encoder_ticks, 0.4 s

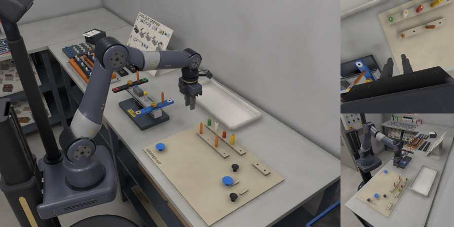R joints -13 35 69 0 77 -2, 551 114 175, 0 1 -100, 25 -97 -1, 26. Torso joints 486. Camera 144 -961 972, 23 77 -59, 95 -30 -3
1902,2445,2828,2053,2918,2027,26,486

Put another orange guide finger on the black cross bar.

2012,2527,2769,2051,2895,1919,26,486
